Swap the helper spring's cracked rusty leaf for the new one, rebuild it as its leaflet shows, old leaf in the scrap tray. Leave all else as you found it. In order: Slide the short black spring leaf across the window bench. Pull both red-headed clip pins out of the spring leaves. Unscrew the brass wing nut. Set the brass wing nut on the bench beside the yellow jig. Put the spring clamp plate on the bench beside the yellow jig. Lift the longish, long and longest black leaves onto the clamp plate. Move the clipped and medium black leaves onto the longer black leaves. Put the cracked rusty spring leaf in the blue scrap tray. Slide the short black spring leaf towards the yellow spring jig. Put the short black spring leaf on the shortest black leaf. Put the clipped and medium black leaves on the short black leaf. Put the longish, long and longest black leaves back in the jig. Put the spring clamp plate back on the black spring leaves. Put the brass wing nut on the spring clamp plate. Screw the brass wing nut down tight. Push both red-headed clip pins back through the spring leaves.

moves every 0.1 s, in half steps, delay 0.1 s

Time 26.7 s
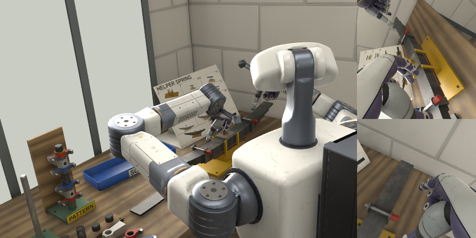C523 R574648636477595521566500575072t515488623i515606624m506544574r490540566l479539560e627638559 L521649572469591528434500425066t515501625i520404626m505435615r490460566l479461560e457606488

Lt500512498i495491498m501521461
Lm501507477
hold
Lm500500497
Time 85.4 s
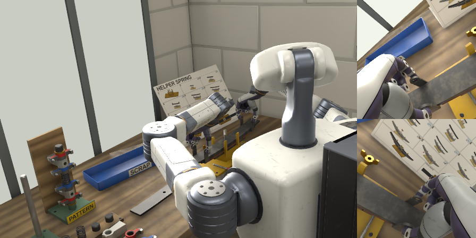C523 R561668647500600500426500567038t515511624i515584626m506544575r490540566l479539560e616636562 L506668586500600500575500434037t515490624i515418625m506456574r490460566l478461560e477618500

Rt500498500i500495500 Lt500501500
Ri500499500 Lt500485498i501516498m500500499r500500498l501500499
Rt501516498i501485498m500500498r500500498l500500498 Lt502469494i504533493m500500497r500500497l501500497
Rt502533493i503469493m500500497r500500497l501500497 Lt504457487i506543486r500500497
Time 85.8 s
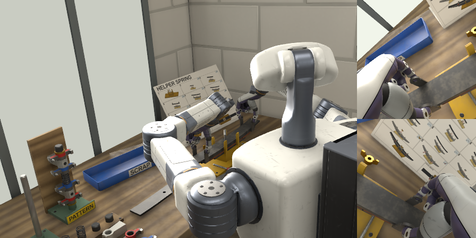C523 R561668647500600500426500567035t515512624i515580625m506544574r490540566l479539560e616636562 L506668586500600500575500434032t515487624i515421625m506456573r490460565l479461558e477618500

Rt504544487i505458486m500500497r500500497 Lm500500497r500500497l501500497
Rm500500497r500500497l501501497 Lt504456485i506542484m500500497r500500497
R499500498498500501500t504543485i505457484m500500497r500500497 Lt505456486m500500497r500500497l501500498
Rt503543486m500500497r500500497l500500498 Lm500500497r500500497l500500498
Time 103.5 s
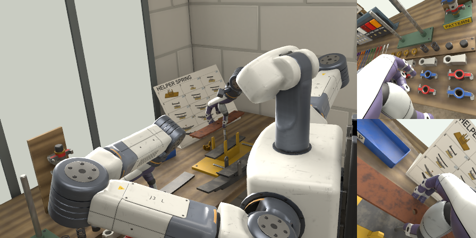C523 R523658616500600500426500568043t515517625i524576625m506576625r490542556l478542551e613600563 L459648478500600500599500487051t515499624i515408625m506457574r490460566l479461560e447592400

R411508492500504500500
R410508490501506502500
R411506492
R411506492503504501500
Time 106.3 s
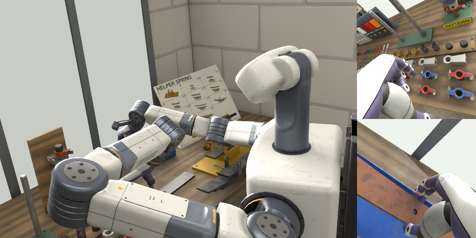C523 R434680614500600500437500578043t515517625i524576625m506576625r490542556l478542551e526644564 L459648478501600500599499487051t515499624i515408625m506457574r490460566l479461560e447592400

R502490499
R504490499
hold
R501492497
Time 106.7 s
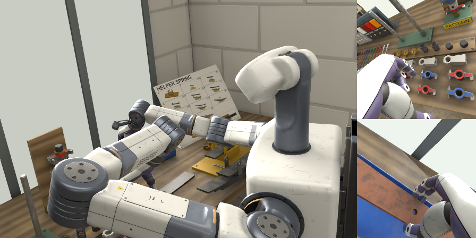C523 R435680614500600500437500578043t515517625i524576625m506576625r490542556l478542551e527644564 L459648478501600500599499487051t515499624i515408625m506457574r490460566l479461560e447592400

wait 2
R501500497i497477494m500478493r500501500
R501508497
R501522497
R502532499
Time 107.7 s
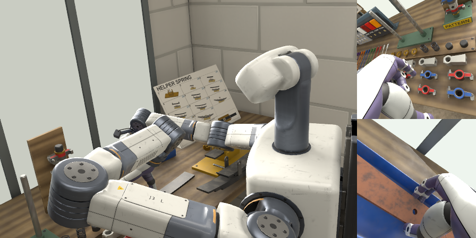C523 R435690614500600500437500578043t515517625i523576625m507576626r490543556l478542551e527648563 L459648478501600500599499487051t515499624i515408625m506457574r490460566l479461560e447592400

R499508498e500498500
R502502499
R502498499
hold
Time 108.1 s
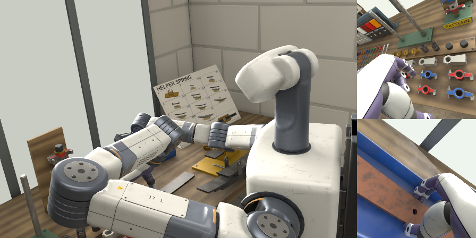C523 R435693614500600500437500578043t515517625i523576625m507576626r490543556l478542551e527649563 L459648478501600500599499487051t515499624i515408625m506457574r490460566l479461560e447592400

hold
hold
R501498497t502523495i499488498m499488497
Rt499500500i500499500m500499500
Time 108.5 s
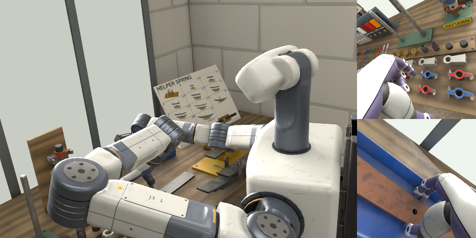C523 R435693614500600500437500578044t515517625i523576625m507576626r490543556l478542551e527649563 L459648478501600500599499487051t515499624i515408625m506457574r490460566l479461560e447592400

Rt500498500i500502500m500502500
Rt500497500i500504500m500504500
Rt500490499i500511500m500510499r500499502l500499501
Rt500492500i500507500m500507500r500500504l501497503
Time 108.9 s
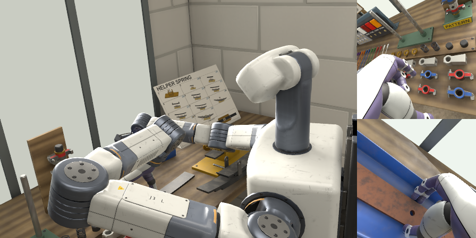C523 R435693614499600500437499577050t515514625i523579625m507579626r490543556l478542551e527649563 L459648478500600500599500487051t515499624i515408625m506457574r490460566l479461560e447592400

Rt500496500i500503500r500499504l501498505
Rt500501500m500504500
Rr500497504l500500502
Rr500498504l500500502
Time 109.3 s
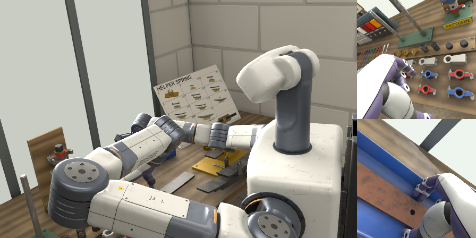C523 R435693614500600500437499578060t515508624i523584626m507582626r490542561l479539555e527649563 L459648478500600500599500487051t515499624i515408625m506457574r490460566l479461560e447592400

R499498503m500504500r500499504
R499494503m499505500r500500502l501500502
R499484503r500500502
R501472502m500505499l500500502
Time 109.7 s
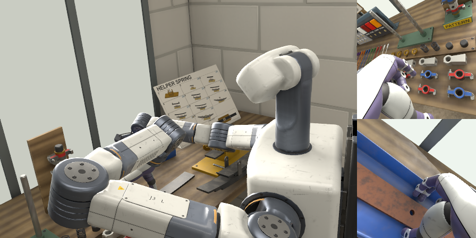C523 R435692614500600500437499578060t515509624i523584626m506583625r490540565l479539558e527648563 L459648478500600500599500487051t515499624i515408625m506457574r490460566l479461560e447592400

R501458502m500505499
R500446500
R506442493501500497500m500499501
R518446486503498497500m500497501
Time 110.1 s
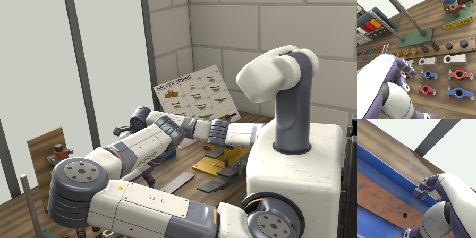C523 R435683614500600500437500578062t515509624i523584626m506588625r490540566l478539559e527645564 L459648478501600500599499487051t515499624i515408625m506457574r490460566l479461560e447592400

R539464474506496493500
R561486463509494490500m500498500
R575500451512492487500e581512531
R582508447511492485500e582506528
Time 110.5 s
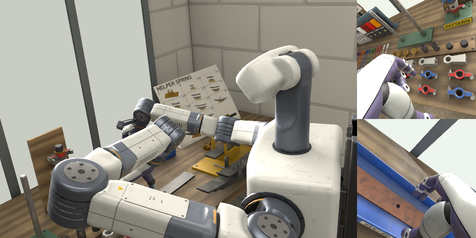C523 R444676608505600506435498576061t515509624i523584626m506585625r490540566l478539559e540646570 L459648478501600500599499487051t515499624i515408625m506457574r490460566l479461560e447592400

R585510443511492485500e578502523
R583510444511492485500e576498518
R584510446513492484500
R584510446513492484500
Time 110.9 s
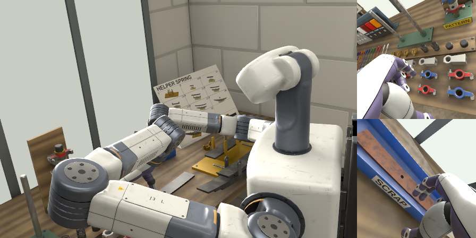C523 R462678597514598517430498571060t515509624i523584626m506584625r490540566l478539559e556646574 L459648478501600500599499487051t515499624i515408625m506457574r490460566l479461560e447591400

R585510443511492485500
R585510443511492483500
R580514447511492485500
R569522456510494487500
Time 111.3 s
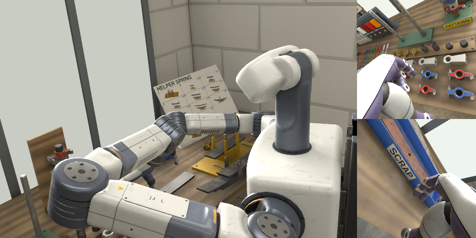C523 R480679586523594527426498567060t515509624i523584626m506584625r490540566l478539559e570643576 L459648478501600500599499487051t515499624i515408625m506457574r490460566l479461560e447592400

R550528468507496491500
R528530483503498492500
R512524491
hold
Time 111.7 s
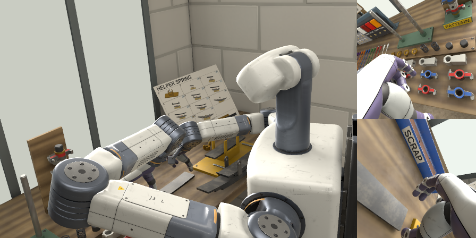C523 R489684581527591532424499565060t515509624i523584626m506584625r490540566l478539559e574643576 L459648478501600500599499487051t515499624i515408625m506457574r490460566l479461560e447592400

hold
hold
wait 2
R497502503
R497504503
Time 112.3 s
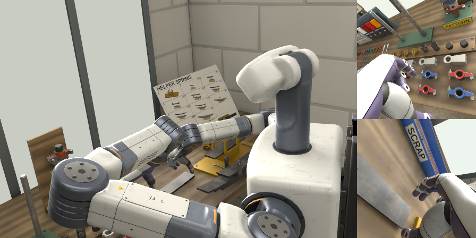C523 R489685580527591532424500565060t515509624i523584626m506584625r490540566l478539559e574643576 L459648478500600500599499487051t515499624i515408625m506457574r490460566l479461560e447592400

hold
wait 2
Ri500501500m500499500
Rt500495501i498506501m500488496
Rt500488500i495514500m499470481
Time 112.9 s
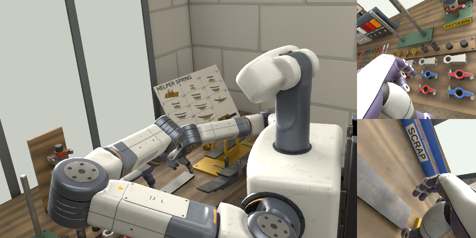C523 R489686581527591532424500565061t515509624i523585626m506584625r490540566l478539559e574643576 L459648478500600500599500487051t515499624i515408625m506457574r490460566l479461560e447592400

Rt500483499i494517499m500465463
Rt500484498i494514497m500475461
Rm501489474
hold
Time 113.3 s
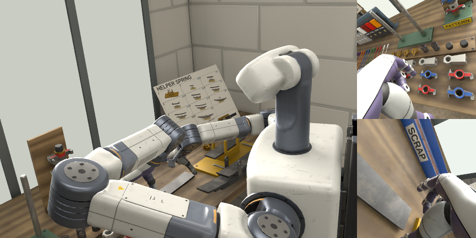C523 R489686581527591532424500565068t515492624i517603625m505547589r490540566l478539559e574643576 L459648478500600500599499487051t515499624i515408625m506457574r490460566l479461560e447592400

Rm501499494
Rm500500495
hold
hold
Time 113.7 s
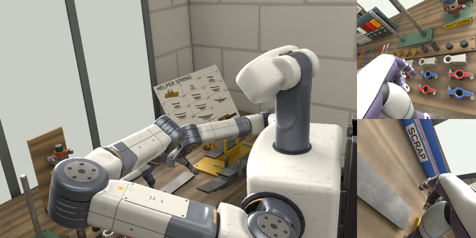C523 R489686581527591532424500565072t515487623i515606623m506543575r490540566l478539559e574643576 L459648478500600500599499487051t515499624i515408625m506457574r490460566l479461560e447592400

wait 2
Rt500508502i500485502
R500502500t500512502i500481498
R500506500t500513501i500484495
R502510499t500510498i500493492
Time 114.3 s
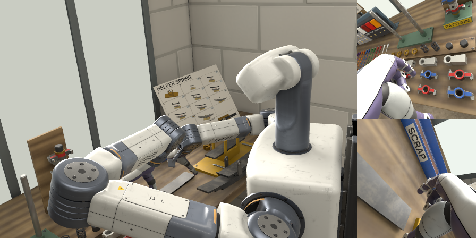C523 R489686581527591532424500565054t515497625i515588623m506543574r490540566l478539559e574643575 L459648478500600500599499487051t515499624i515408625m506457574r490460566l479461560e447592400

R502512499t500509493i500496492
R500512500t500509488i500497493
R500510500t501509498i500495500m500500499r500500499
R500510500t500499501i500500499m501500500r500501500
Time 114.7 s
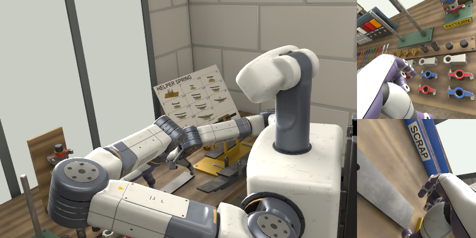C523 R489688581528591532424500565037t515510616i515582613m506543574r490540566l478539559e574644575 L459648478500600500599499487051t515499624i515408625m506457574r490460566l479461560e447592400

R500512500t500501496
R500512500t500506496i501495499m500500499r500500499
R500512500t499501495i499500499m499500500r500499500
R502512499t500503500i500495499m500500499r500500499
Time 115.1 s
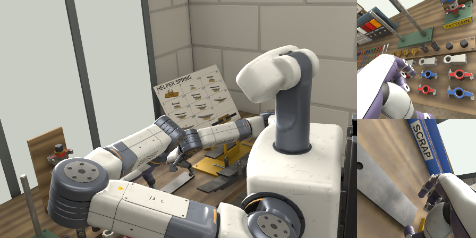C523 R489691581527591532424500565032t516514615i516579614m506543574r490540566l478539559e574645575 L459648478500600500599499487051t515499624i515408625m506457574r490460566l479461560e447592400

R502512499t500509499i501491497m500500497r500500497l501500498
R500510500t500498498i500503500m500500501r500500501l501500500
R500510500r500500501
R499512498
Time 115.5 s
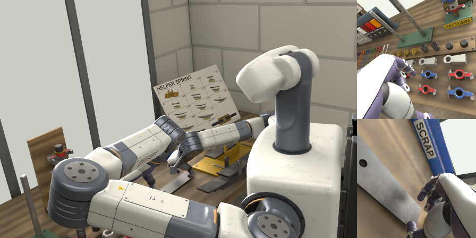C523 R489693581528591532424500565028t515517613i516577612m506543573r490540565l479539559e574645575 L459648478500600500599499487051t515499624i515408625m506457574r490460566l479461560e447592400

R500512500
R500512500
R500512500
R500514500
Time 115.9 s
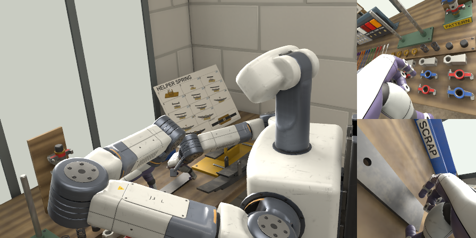C523 R489695581527591532424500565035t515512612i515582613m506543575r490540566l479539559e574646575 L459648478500600500599499487051t515499624i515408625m506457574r490460566l479461560e447592400

R500514500
R500512500e499496503
R500508500
R500510500
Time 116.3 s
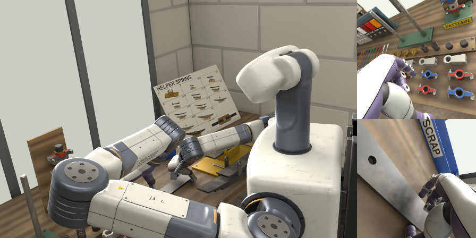C523 R489697581527591532424500565036t515512611i515582613m506543575r490540566l479539559e574646575 L459648478500600500599500487051t515499624i515408625m506457574r490460566l479461560e447592400

hold
hold
R501512502t502506495i501495495
R501516502
R500516500i501495496
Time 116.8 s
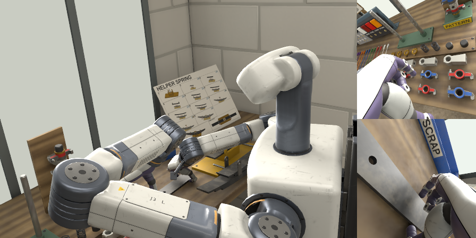C523 R489698581527591532424500565031t515515608i515579609m506543575r490540566l479539559e574646575 L459648478500600500599500487051t515499624i515408625m506457574r490460566l479461560e447592400

R501514497t500501500i500498500
Rt501507500i501491499m500500497r500500498l500500498
Rt501513498i502485497r500500497
Rt502515498i502483496m500500497l501500497
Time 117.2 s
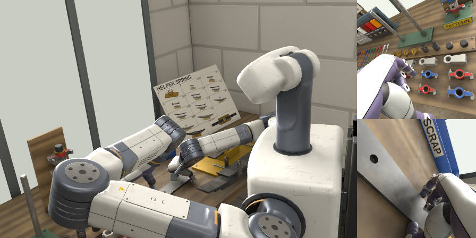C523 R489699581527591533424499565028t515518607i516578607m506543573r490540565l479539558e574646575 L459648477500600500599500487051t515499624i515408625m506457574r490460566l479461560e447592400

Rt503516496i503483494m500500497r500500497
Rm500500497r500500497l501501498
Rt503516496m500500497r500500497l500500498
R501508497i503483495m500500497r500500497l500500498
